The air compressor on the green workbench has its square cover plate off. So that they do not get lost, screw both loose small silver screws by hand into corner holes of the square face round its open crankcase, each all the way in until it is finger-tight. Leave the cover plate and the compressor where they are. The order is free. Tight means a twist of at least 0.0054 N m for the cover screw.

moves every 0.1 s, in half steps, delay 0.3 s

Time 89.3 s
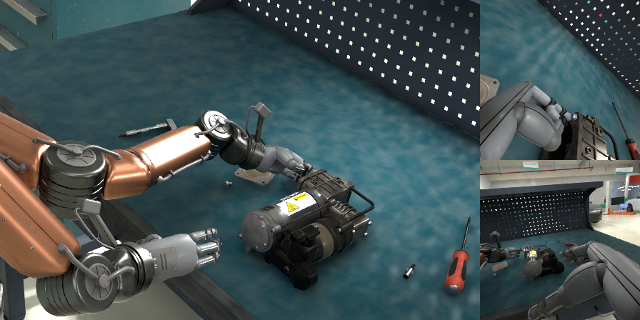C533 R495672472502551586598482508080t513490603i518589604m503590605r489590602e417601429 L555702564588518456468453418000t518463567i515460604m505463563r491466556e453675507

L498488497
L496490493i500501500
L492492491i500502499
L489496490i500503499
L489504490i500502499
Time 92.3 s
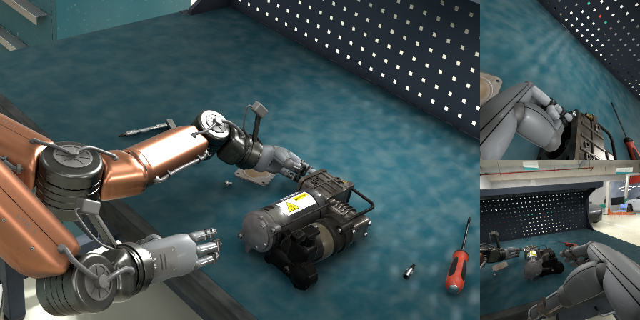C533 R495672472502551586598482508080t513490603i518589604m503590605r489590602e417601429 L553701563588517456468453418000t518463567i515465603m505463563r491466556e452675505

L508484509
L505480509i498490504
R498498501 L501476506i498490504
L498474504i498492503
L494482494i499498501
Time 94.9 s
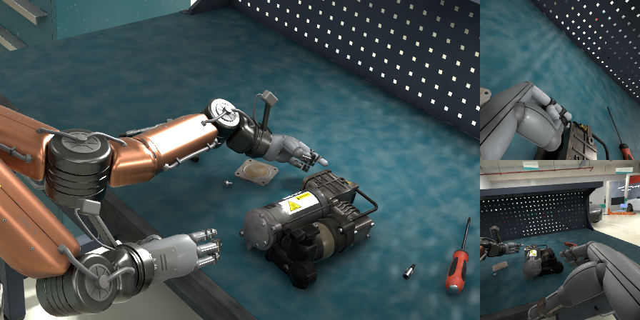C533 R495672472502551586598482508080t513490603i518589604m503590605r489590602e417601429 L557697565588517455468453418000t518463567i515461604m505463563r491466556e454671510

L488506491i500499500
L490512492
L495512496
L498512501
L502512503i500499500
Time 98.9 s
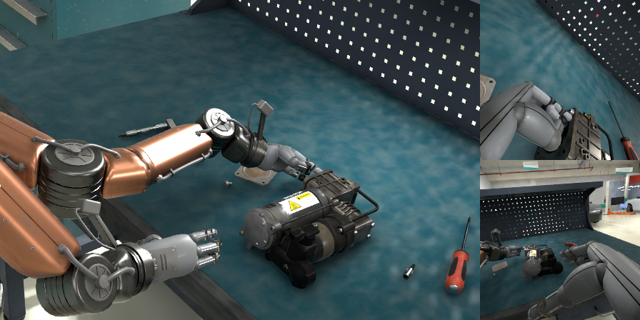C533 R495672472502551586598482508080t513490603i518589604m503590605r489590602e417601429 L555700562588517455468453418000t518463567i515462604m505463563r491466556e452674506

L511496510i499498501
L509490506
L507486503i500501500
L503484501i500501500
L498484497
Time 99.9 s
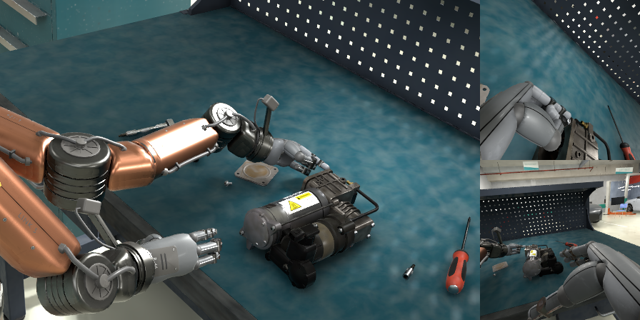C533 R495672472502551586598482508080t513490603i518589604m503590605r489590602e417601429 L558698564588517456468453418000t518463567i514458605m505463563r491466556e454673509

L510520524i500499500
L509516518
Li500499500
L499500498i500497501
hold
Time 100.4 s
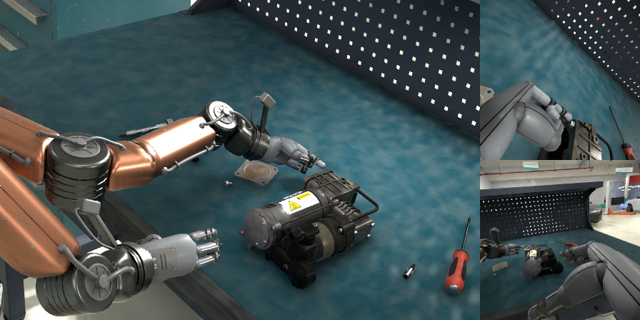C533 R495672472502551586598482508080t513490603i518589604m503590605r489590602e417601429 L557699566588517455468453418000t518463567i515462604m505463563r491466556e455673510

L502498499i500499501
L503486493i499499500
L505478490502498499500i499499500
L507486489
L505500490
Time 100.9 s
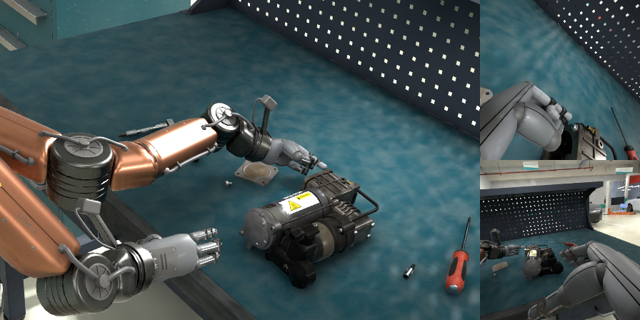C533 R495672472502551586598482508080t513490603i518589604m503590605r489590602e417601429 L557700567588517455468453418000t518463567i515461604m505463563r491466556e455674511

L498506489
L491504489
L489502490i500498501
L489506490i500498501
L490512492i500499500
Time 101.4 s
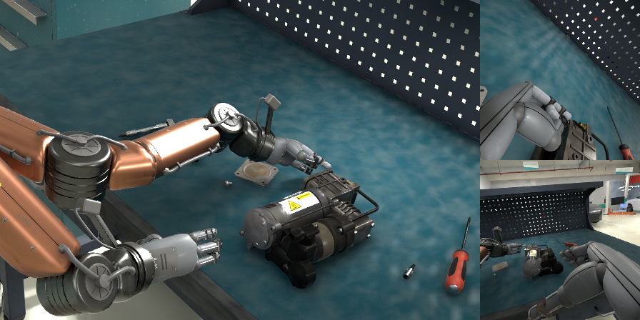C533 R495672472502551586598482508080t513490603i518589604m503590605r489590602e417601429 L559698564588517456468454417000t518463567i515460604m505463563r491466556e454673509

L491520494i500502499
L493526497i499502499
L496530498i499504499
L498532501i499504499
L502532503i498501500
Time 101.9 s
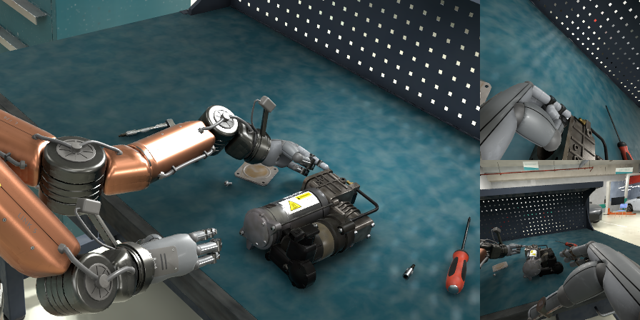C533 R495672472502551586598482508080t513490603i518589604m503590605r489590602e418601429 L557697563589516457468454417000t518463567i515457605m505463563r491466556e453673507

L505528504i499501500
L505522504i499498500
L504514502i498494502
L504506502i498494503
L503492498i498495502
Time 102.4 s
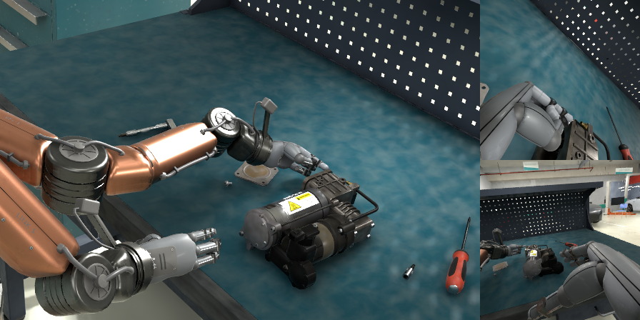C533 R495672472502551586598482508080t513490603i518589604m503590605r489590602e417601429 L558699564589516457468454417000t518463567i516467602m505463563r491466556e454674509

L498486497i499497501
L492488495
L491492494i500499501
L490498492
L489502490i500499500
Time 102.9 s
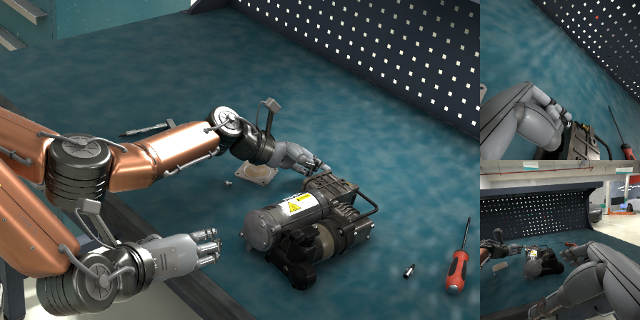C533 R495672472502551586598482508080t513490603i518589604m503590605r489590602e417601429 L559699564588517456468454417000t518463567i515462604m505463563r491466556e454673510

L490508492
L494514494i500501500
L496522498
L497526499
L503524501i499502499
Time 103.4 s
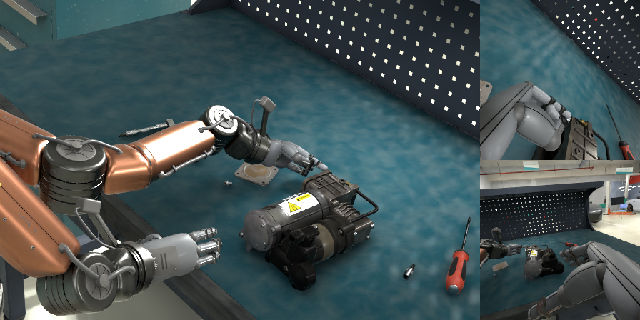C533 R495672473502551586598482508080t513490603i518589604m503590605r489590602e417601429 L557698563589517457468454417000t518463567i515458605m505463563r491466556e453673507

L508512505
L510500508
L510496508i500502499
L509492506i500501500
L505488504
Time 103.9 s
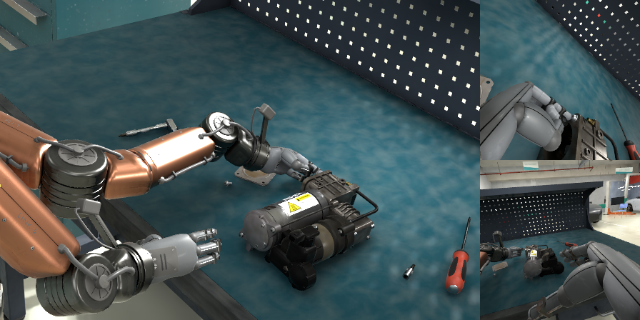C533 R495672472502551586598482508080t513490603i518589604m503590605r489590602e417601429 L557702563588517456468454417000t518463567i515460604m505463563r491466556e453675508

L501486502i500499500
L498486497i500499500
L494488494
L490492492
L489498490
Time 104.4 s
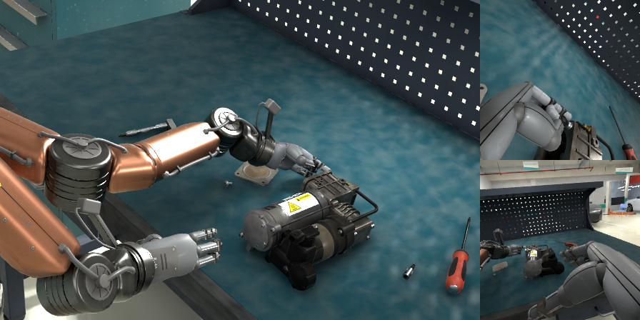C533 R495672472502551586598482508080t513490603i518589604m503590605r489590602e417601429 L559699564588517456468454417000t518463567i515461604m505463563r491466556e454674510

L490504492
L491508494
L492516495i499498501
L493520497
L496524498
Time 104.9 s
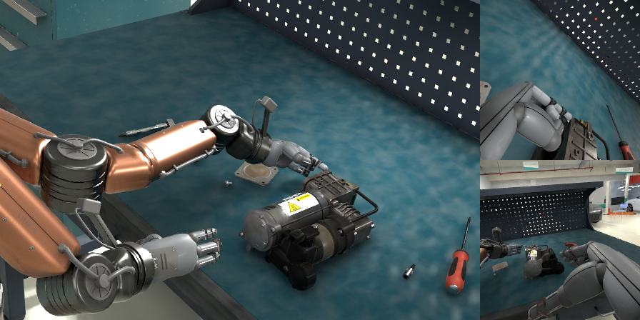C533 R495672472502551586598482508080t513490603i518589604m503590605r489590602e417601429 L557698563588517457468454417000t518463567i515461604m505463563r491466556e453673507

R500500500 L502522499i499500500
L509510504
L510502508
L509496511i500501500
L509490506
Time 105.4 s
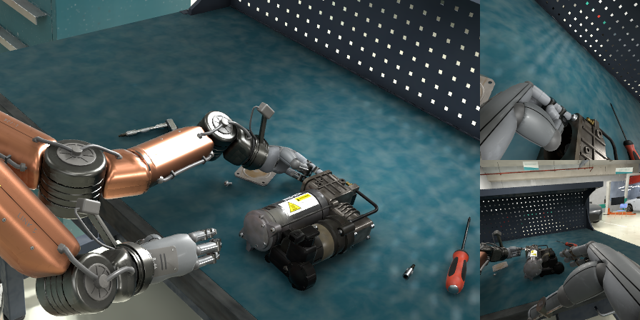C533 R495672472502551586598482508080t513490603i518589604m503590605r489590602e417601429 L556701563588517456468454417000t518463567i514459605m505463563r491466556e453675508

L505486504
R499500498 L501486502
L498488497
L494490494
L490492492
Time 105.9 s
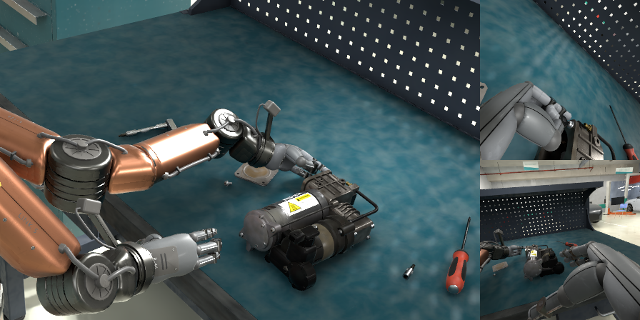C533 R495672473502551586598482508080t513490603i518589604m503590605r489590602e417601429 L559700564588517456468454417000t518463567i514460605m505463563r491466556e454674510

L489496490
L490502492
L491510494
L494516494
L497516495
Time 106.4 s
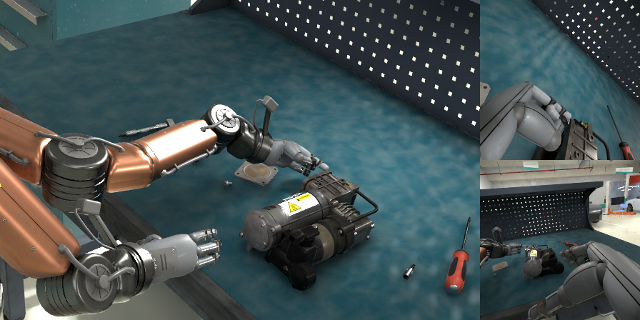C533 R495672472502551586598482508080t513490603i518589604m503590605r489590602e418601429 L557698563588517456468454417000t518463567i514460605m505463563r491466556e453673508

L502512499
L507510503i500501500
L510506505
L512500509
L511496510
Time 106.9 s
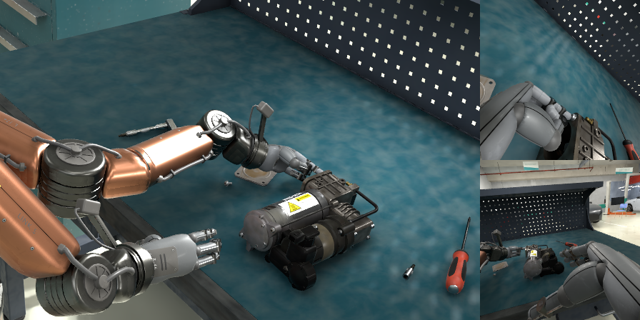C533 R495672472502551586598482508080t513490603i518589604m503590605r489590602e417601429 L556701563588517456468454417000t518463567i514460605m505463563r491466556e453675507

L507492507
L505488504
L500486500
L496486498i500499500
L494486494
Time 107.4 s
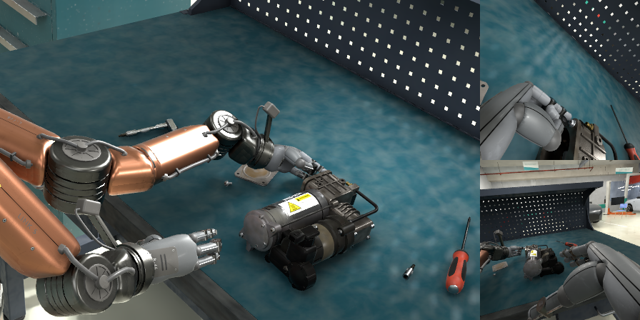C533 R495672472502551586598482508080t513490603i518589604m503590605r489590602e417601429 L559701564588517456468454417000t518463567i515461604m505463563r491466556e454674510

L491486494
L489488497
L488492503
L491496505
L497498502
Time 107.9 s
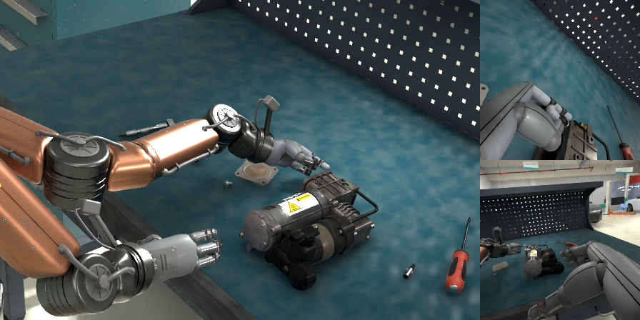C533 R495672472502551586598482508080t513490603i518589604m503590605r489590602e417601429 L558697563588517456468454417000t518463567i515462604m505463563r491466556e454672509

hold
hold
L507512512
L514524522
L510518517
L503506505
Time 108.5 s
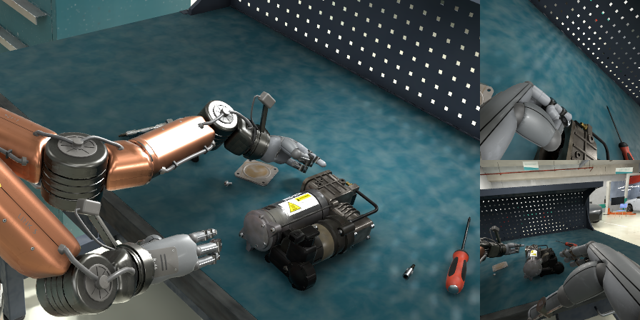C533 R495672472502551586598482508080t513490603i518589604m503590605r489590602e417601429 L556696564588517456468454417000t518463567i515462604m505463563r491466556e453672508

hold
hold
L489492509494496501500
L478482518489492502500
R498498501 L470476523487488501500
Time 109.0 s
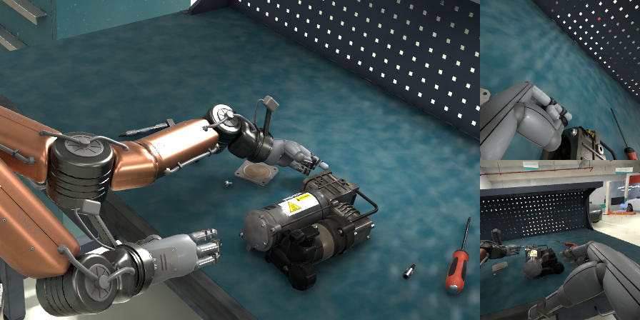C533 R495672472502551586598482508080t513490603i518589604m503590605r489590602e417601429 L558700567588517456468454417000t518463567i515462604m505463563r491466556e455674511

L469474526485486502500
L471476525485488502500
L475482520488490500500
L486490511494494501500
L495496503
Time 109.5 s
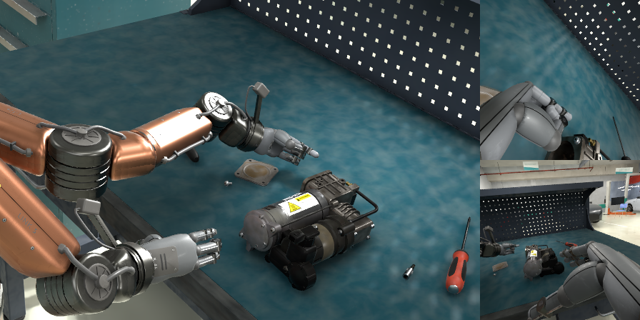C533 R495672472502551586598482508080t513490603i518589604m503590605r489590602e417601429 L553695572591515462476445420000t518463567i515462604m505463563r491466556e455668510

hold
hold
L500498500
hold
hold
L500496500
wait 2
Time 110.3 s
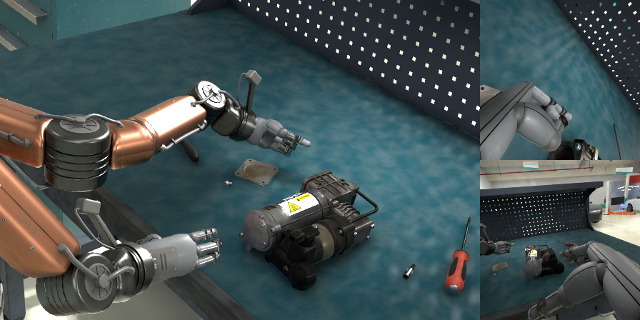C533 R495672472502551586598482508080t513490603i518589604m503590605r489590602e417601429 L549693575593513466480441422000t518463567i515462604m505463563r491466556e455664509

hold
Lt500500502i499496501
Lt499501513i498484504
Lt497515532i497466504
Lt496538534i499457500
Lt496543522i500465496
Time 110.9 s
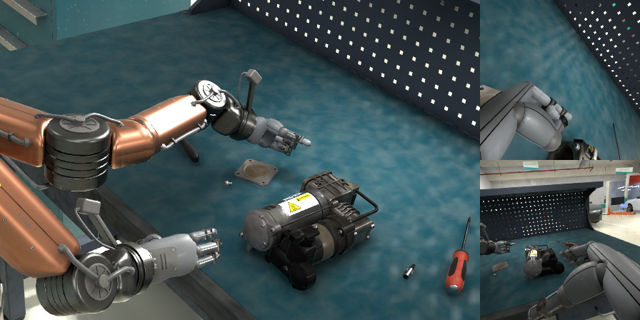C533 R495672472502551586598482508080t513490603i518589604m503590605r489590602e417601429 L549692575593513466480441422000t518463568i515461604m505463563r491466556e455664509

Lt498532506
Lt499516498
hold
hold
hold
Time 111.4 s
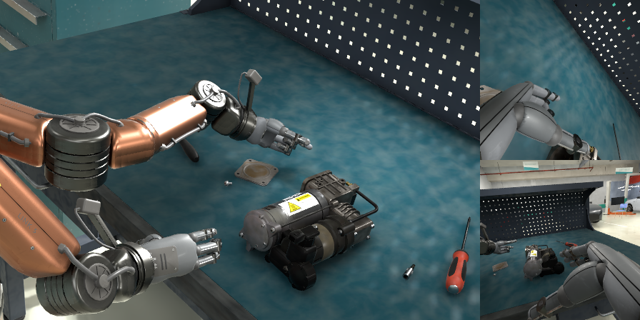C533 R495672472502551586598482508080t513490603i518589604m503590605r489590602e417601429 L549692575593513466480441422054t513506605i513415605m505463563r491466556e455664509

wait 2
L498500501496496500500t500492500i499506498
L496500500491492501500t500487496i500512491
L490498499486488499500t500485489i500512489
L487500498481484500500t500487487i501510488
L486500497478480502500t501489491i501510494e493474488
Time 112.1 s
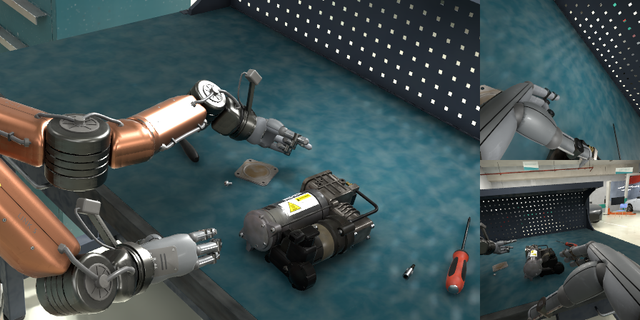C533 R495672472502551586598482508080t513490603i518589604m503590605r489590602e417601429 L549692575593513467481440423057t513508604i512415605m505463563r491466556e455663509

L486498497474478504500t501489496i501511497
L486498499474478504500t501490499i501511500
L485498498474478504500t501491500i501505500
L486498497473478502500t500495500i500502500
L486498497475478501500t499504499i500501499m500500499r500500499
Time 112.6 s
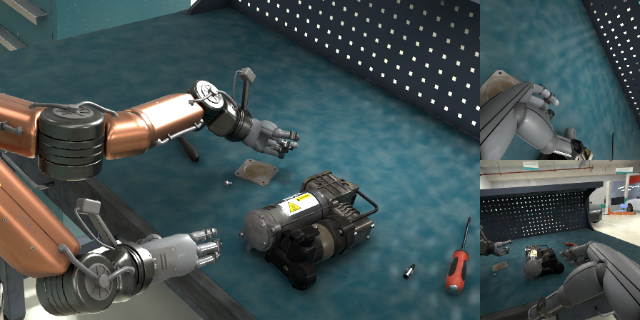C533 R495672472502551586598482508080t513490603i518589604m503590605r489590602e417601429 L546692575598509480494426433024t514487591i514436592m505463563r491466556e453656506

L486500499476478503500t500503500i500502500
L487498498474478504500t500499500
L487498498473478502500
L487498498473478502500t500500499i500501499
L487498498476478503500t500499499i500503499m500500499r500500499
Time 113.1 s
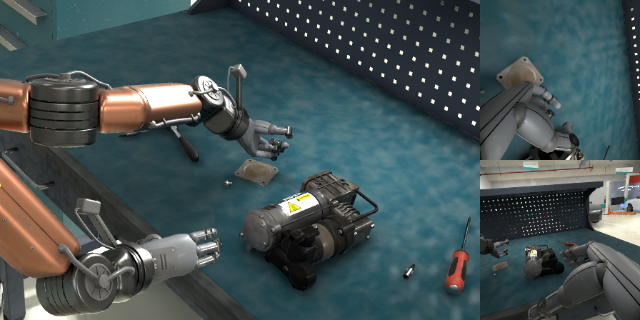C533 R495672472502551586598482508080t513490603i518589604m503590605r489590602e417601429 L542692575600509499508412453017t514482591i514442591m505463562r491466555e450644506

L487498498476478503500i500501500m500500501r501500500e491466512
L486498499474478504500t500498500i500501500m500500499r500500499e492470514
L486498499473478502500i500501500r500500499
L487498498473478502500i500499500m500500501r500500501
L487498498473478502500
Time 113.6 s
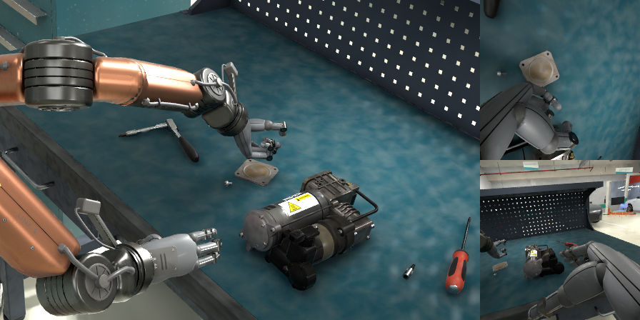C533 R495672472502551586598482508080t513490603i518589604m503590605r489590602e417601429 L539692575598514517517404479013t514479590i514445591m505463561r491466555e448632510

L487498498473478502500
L487500498474478504500
L488498500474478504500
L488498500473478502500
L488498500473476502500
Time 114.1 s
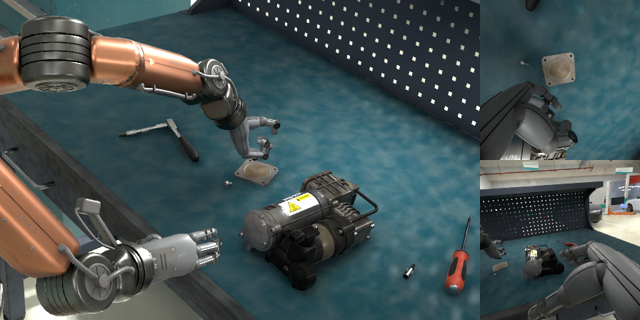C533 R495672472502551586598482508080t513490603i518589604m503590605r489590602e417601429 L535692575592523532521403508012t514478590i514444591m505463562r492466555e447626514

L488498500474476504500
L487498498474478504500
L487500498473478502500
L487500501475478501500
L487500501475478501500
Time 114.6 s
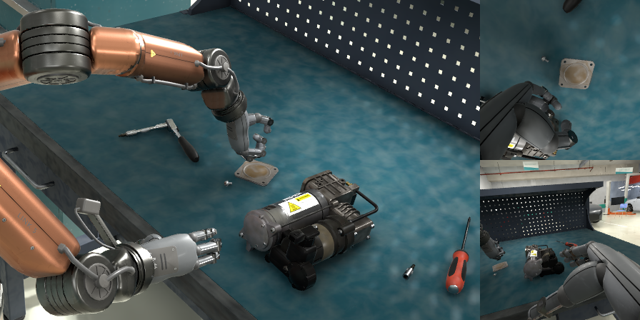C533 R495672472502551586598482508080t513490603i518589604m503590605r489590602e417601429 L532692575582535545520409535012t514478590i514443591m505463563r492466556e447624516

L487500501473478502500
L488500500474478504500
L489500502474478504500
L489500502473478502500
L488500500473478502500
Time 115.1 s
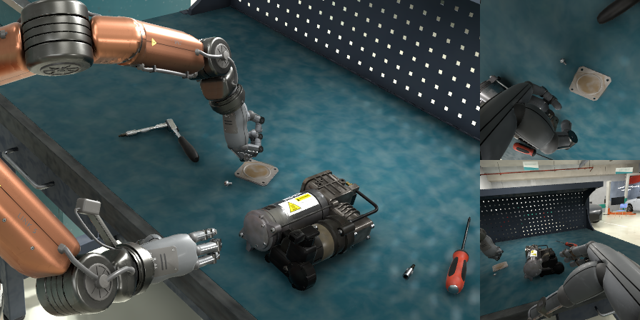C533 R495672472502551586598482508080t513490603i518589604m503590605r489590602e417601429 L528693575571549550511421560012t514478590i514443591m505463563r492466556e447622519

L488500500473478502500
L488500500475480501500
L488500503476478503500
L488500503474478504500e504498514
L489500502473478502500
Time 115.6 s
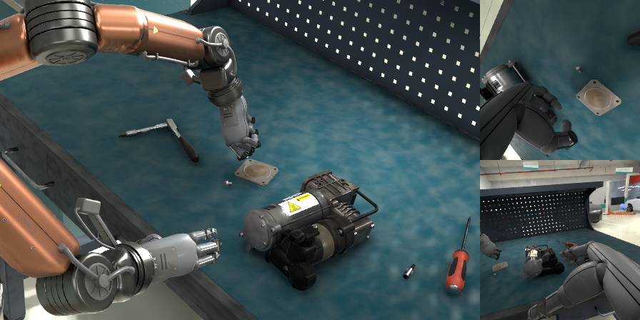C533 R495672472502551586598482508080t513490603i518589604m503590605r489590602e417601429 L524693575559563550498439579012t514478590i514443591m505463563r492466556e447620524

L488502503473478502500
L488502503474478504500
L487502501476478503500
L488502503475478501500
L488502503473478502500
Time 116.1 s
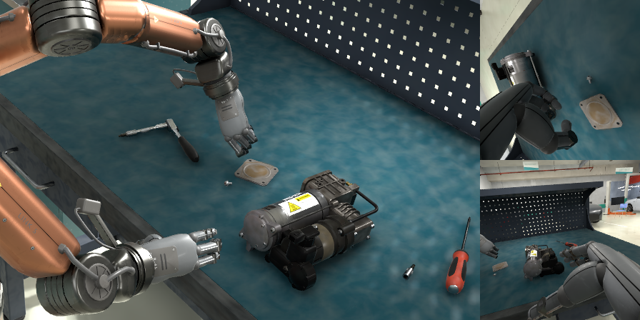C533 R495672472502551586598482508080t513490603i518589604m503590605r489590602e417601429 L521694576547576544482460590012t514478590i514443591m505463563r492466556e447618529

L488502503474480504500
L488502503473478502500
L488502503473478502500
L488502503476480503500
L489502502480482503500
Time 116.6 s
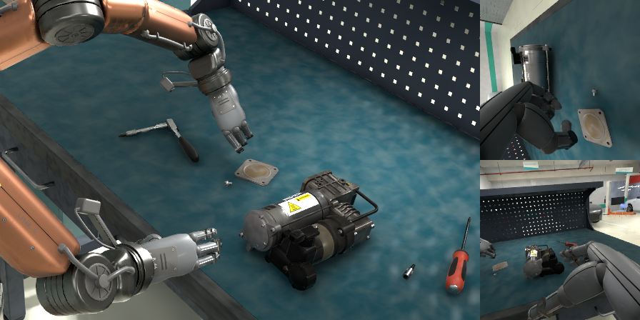C533 R495672473502551586598482508080t513490603i518589604m503590605r489590602e417601429 L517695576536587533464481591012t514478590i514443591m505463563r492466556e447616535

L491502501485486502500
L494502501488490500500
hold
hold
hold
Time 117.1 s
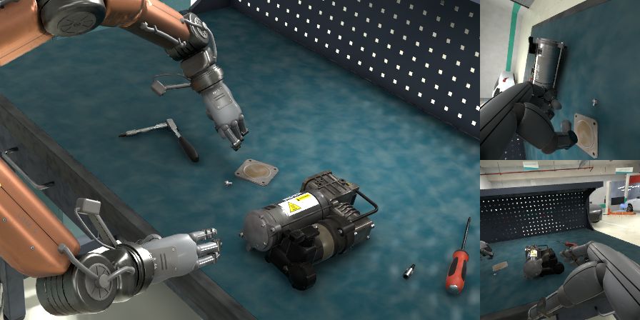C533 R495672472502551586598482508080t513490603i518589604m503590605r489590602e417601429 L514696576530593520448498585012t514478590i514443591m505463563r492466556e447615540

hold
hold
hold
L498500501
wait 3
L502516496500502500500
L505532492498504501500e517524497
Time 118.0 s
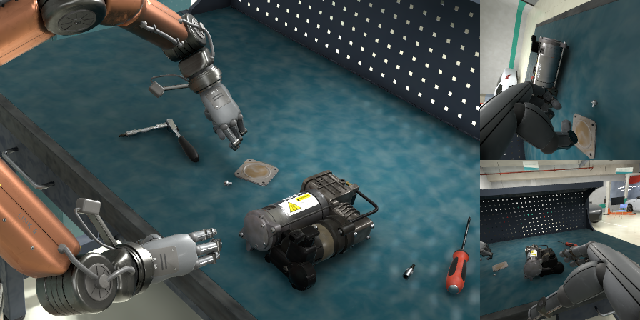C533 R495672472502551586598482508080t513490603i518589604m503590605r489590602e417601429 L514697576529594518446500584012t514478590i514443591m505463563r492466556e447615541

L506546491499504503500
L506554491501504502500
L505548490500504500500
L503538493500504500500
L502520496
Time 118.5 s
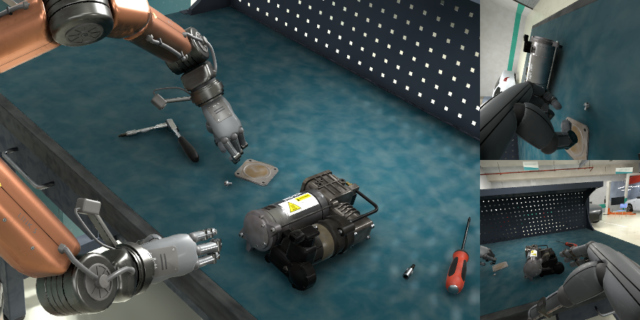C533 R495672472502551586598482508080t513490603i518589604m503590605r489590602e417601429 L515704575529594517448500586012t514478590i514443591m505463563r492466556e450619541

hold
L499500498
hold
L499502498
L501510490
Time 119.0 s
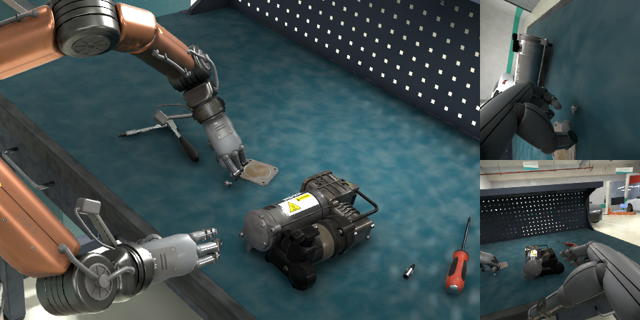C533 R495672472502551586598482508080t513490603i518589604m503590605r489590602e417601429 L516711574529594517450500587012t514478590i514443591m505463563r492466556e453624541

L501520483
L502522487502500499500
L500520496
hold
hold
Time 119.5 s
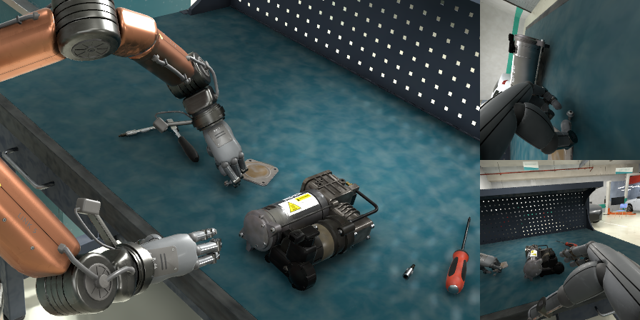C533 R495672472502551586598482508080t513490603i518589604m503590605r489590602e417601429 L516714571529594517450500587012t514478590i514443591m505463563r492466556e453625540

L500500500
hold
hold
L500500500499502498500
L500502500
L501506502498500501500
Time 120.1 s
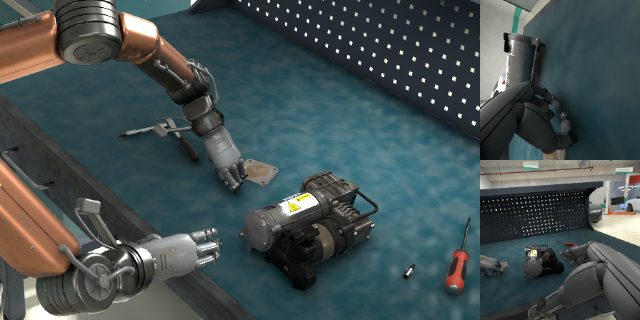C533 R495672472502551586598482508080t513490603i518589604m503590605r489590602e417601429 L516717571530594517450500587012t514478590i514443591m505463563r492466556e454626540

L500506500
L498506501500500500500i500500501
Lt501499500
hold
hold
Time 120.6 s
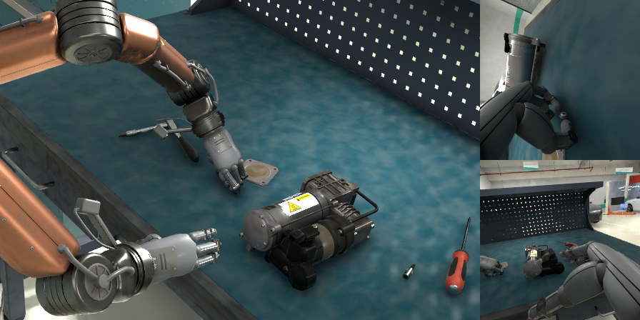C533 R495672472502551586598482508080t513490603i518589604m503590605r489590602e417601429 L516717571530594516451501587012t514478590i515444591m505463563r492466556e454627541

Lt500495500i500504501
hold
Li500504501
Li501505500
hold
Lt500504500i500505500
Li500505500
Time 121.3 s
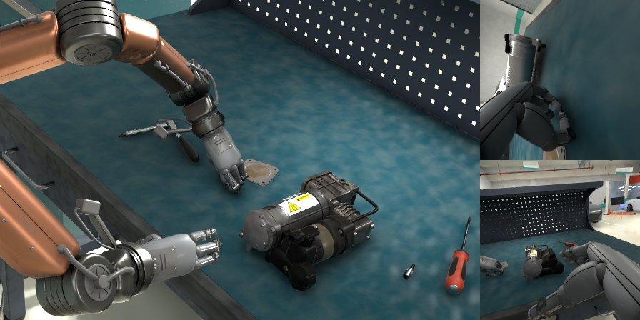C533 R495672472502551586598482508080t513490603i518589604m503590605r489590602e417601429 L516717570531594516451501587006t514473590i515446591m505463563r492466556e454627541

hold
Li500505500
Lt500499500i500501500
Lm500500498r500500498
Li500501500
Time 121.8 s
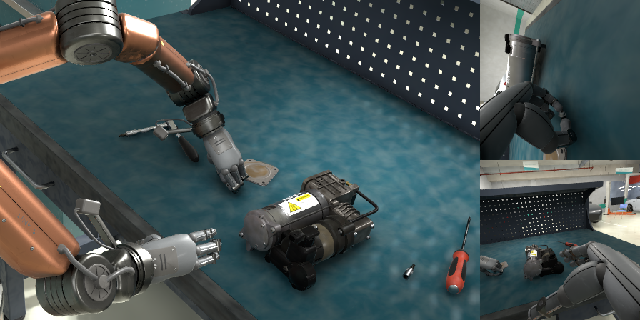C533 R495672472502551586598482508080t513490603i518589604m503590605r489590602e417601429 L516717570531594516451501587007t514476590i515449591m505463563r492466556e454627541

Lm500500497r500500498
hold
L498502504r500500499
L498496504
L498488504t500499500
L498482501i500501500
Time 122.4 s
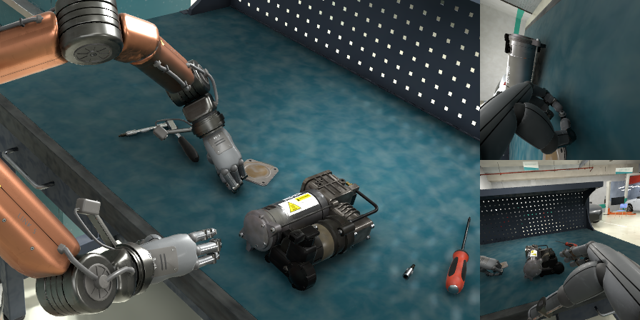C533 R495672472502551586598482508080t513490603i518589604m503590605r489590602e417601429 L516717570530594516451501587006t514475590i515449591m505463560r492466553e454627541

L500478500
L500476500t501496500i501504500m500500503r500500503e493490493
L500480500t501495500i501505500
hold
Lt500496500i500504500
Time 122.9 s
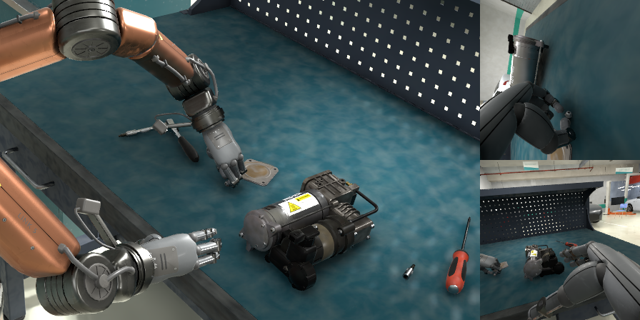C533 R495672472502551586598482508080t513490603i518589604m503590605r489590602e417601429 L516714571530594516451501587005t514474590i515451591m505463559r492466553e453625541

Lt500497500i500503500
Lt500497500
Lt500499500i500499500
Lt499509500i498487500
hold
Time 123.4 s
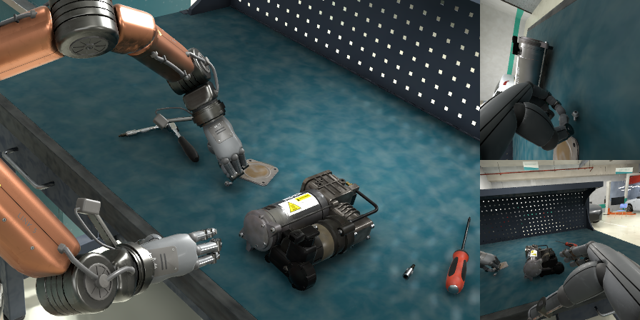C533 R495672472502551586598482508080t513490603i518589604m503590605r489590602e417601429 L516711571530594516451501587000t515468590i516457592m505464562r492466556e452624540

hold
hold
hold
hold
L500500500500496500500
